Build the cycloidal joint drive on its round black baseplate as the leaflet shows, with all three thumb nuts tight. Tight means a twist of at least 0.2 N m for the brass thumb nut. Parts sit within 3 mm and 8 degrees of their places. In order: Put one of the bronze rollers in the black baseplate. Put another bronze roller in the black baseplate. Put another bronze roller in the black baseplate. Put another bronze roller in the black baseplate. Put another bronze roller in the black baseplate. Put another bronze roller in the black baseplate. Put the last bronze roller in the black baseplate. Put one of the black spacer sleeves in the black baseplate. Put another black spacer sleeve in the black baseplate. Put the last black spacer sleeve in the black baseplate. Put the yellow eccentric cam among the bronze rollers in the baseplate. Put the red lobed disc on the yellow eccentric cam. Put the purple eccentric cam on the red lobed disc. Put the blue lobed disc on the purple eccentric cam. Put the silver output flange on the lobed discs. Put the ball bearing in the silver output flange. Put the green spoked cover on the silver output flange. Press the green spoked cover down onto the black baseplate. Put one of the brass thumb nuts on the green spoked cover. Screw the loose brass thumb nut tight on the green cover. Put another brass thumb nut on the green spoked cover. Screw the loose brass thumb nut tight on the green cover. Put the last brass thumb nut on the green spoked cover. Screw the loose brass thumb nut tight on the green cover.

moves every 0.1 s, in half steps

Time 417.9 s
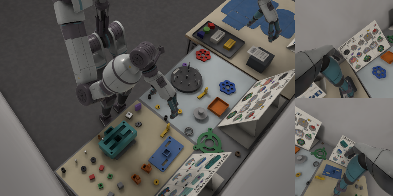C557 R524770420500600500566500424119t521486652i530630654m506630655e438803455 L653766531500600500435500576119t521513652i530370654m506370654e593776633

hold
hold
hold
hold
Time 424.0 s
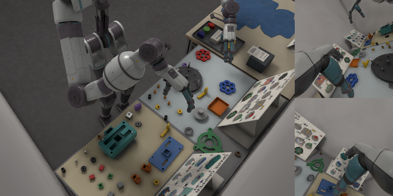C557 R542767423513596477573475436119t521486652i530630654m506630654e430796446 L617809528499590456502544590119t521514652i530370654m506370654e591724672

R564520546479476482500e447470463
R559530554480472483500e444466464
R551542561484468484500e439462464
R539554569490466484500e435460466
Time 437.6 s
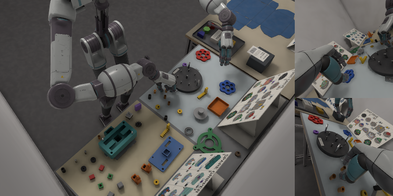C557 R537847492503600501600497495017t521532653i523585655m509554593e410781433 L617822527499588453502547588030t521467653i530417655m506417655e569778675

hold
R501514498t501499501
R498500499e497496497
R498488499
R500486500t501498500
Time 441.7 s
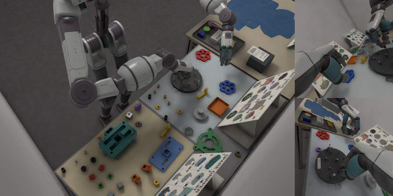C557 R558833503504600502598495520001t521543653i524572655m509556579e436772431 L617822527499588453502547588030t521467653i530417655m506417655e569778675

R500508497
R500512500
R500514500
R500510500
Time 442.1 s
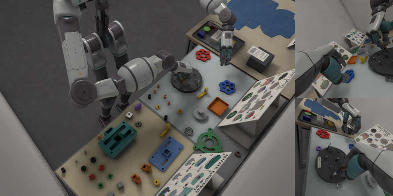C557 R558835503504600502598495520001t521543653i524572655m509556579e435774432 L617822527499588453502547588030t521467653i530417655m506417655e569778675

R500506500
hold
hold
hold
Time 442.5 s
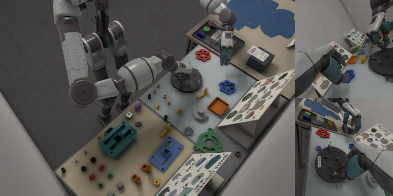C557 R558836503504600502598495520001t521543653i524572655m509556579e435774432 L617822527499588453502547588030t521467653i530417655m506417655e569778675

R500506500
R500514500
R500518500
R500516500
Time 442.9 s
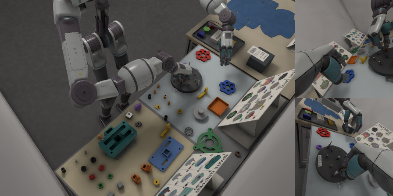C557 R558839503504600502598496520001t521543653i524572655m509556579e435775432 L617822527499588453502547588030t521467653i530417655m506417655e569778675

R500512500t502508498i501492497
R500510500
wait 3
Rt501504499i501496499
Rt499500500i500499500
Rt500499500i500501500
hold
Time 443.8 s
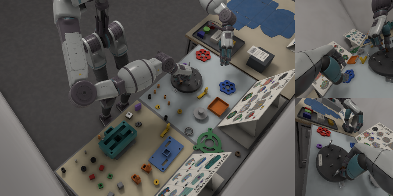C557 R558840503504600502598495520003t521541653i524573655m509556579e435776433 L617822527499588453502547588030t521467653i530417655m506417655e569778675

Rt501499500i500501500
Ri500501500
Rt500495500i499505500m500500501
Rt500494500i499507500m500501504
Rm500498508
Rm500496507
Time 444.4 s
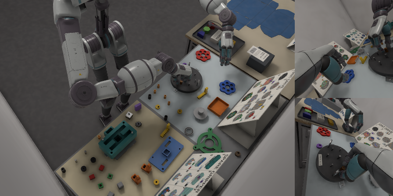C557 R558840503504600502598495520012t522536653i523580655m509556583e435776433 L617822527499588453502547588030t521467653i530417655m506417655e569778675

Rt500499500m500499507
Rm500501506
R500492500
R500478500
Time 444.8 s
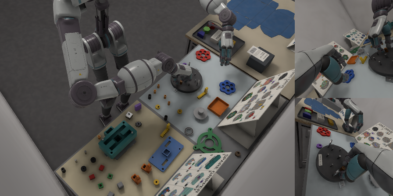C557 R558840503504600502598495520012t522535653i523581655m509555591e435776433 L617822527499588453502547588030t521467653i530417655m506417655e569778675

R501462498m500500501
R500446500500502500500e505472488
R486440498500512500500e495476488
R464444493500524500500
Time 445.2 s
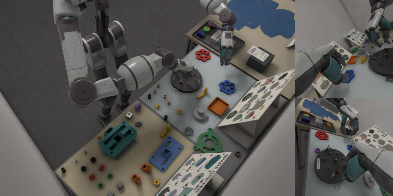C557 R558829503505600502599495516012t522535653i523581655m509555592e435772431 L617821527499588452502548588030t521467653i530417655m506417655e569778675

R442460491500532500500
R428476486499534502500
R421494486499536502500
R421504486499536502500e436522504
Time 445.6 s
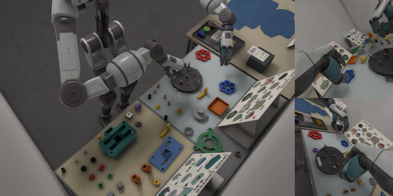C557 R546824501505600501600495495012t522535653i523581655m509555592e423775430 L617822527499588452502548588030t521467653i530417655m506417655e569778675

R422516487499534502500e440524507
R425526487499534502500e440528512
R434542489499534502500e449538520
R450550492499532502500e462540523
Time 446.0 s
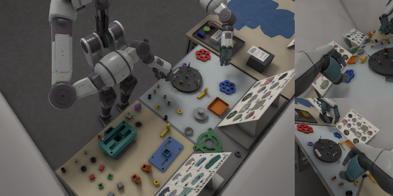C557 R528828498505600500595495468012t522535653i523581655m509555592e410781433 L617822527499588452502548588030t521467653i530417655m506417655e569778675

R467556496499528502500e478540526
R484550497499522502500
R496534499499514502500
R497518500
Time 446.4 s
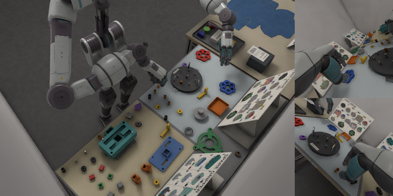C557 R524838497504600499588496453012t522535653i523581655m509555592e407788437 L617822527499588453502547588030t521467653i530417655m506417655e569778675

R500504500499502502500
R500500500
hold
R502504504
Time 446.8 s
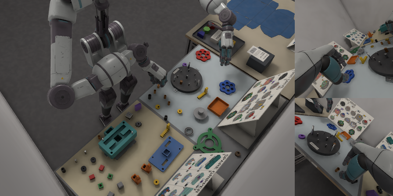C557 R524838497503600499588496452012t522535653i523581655m509555592e407788438 L617822527499588453502547588030t521467653i530417655m506417655e569778675

R507508511
R508512515
R507514514
R502518507
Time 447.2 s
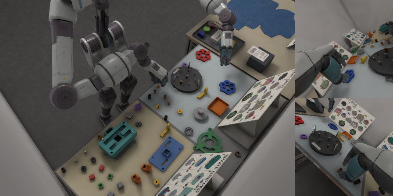C557 R525840499503600499588496452012t522535653i523581655m509555592e409791439 L617822527499588453502547588030t521467653i530417655m506417655e569778675

R502520501
R500518500
R500514500
R500510500
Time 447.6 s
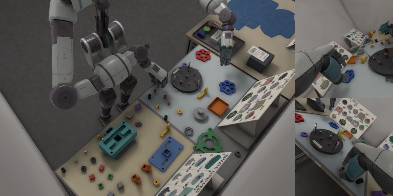C557 R525844500503600498588496452012t522535653i523581655m509555592e409792440 L617822527499588453502547588030t521467653i530417655m506417655e569778675

R500506500
R500504500
hold
hold
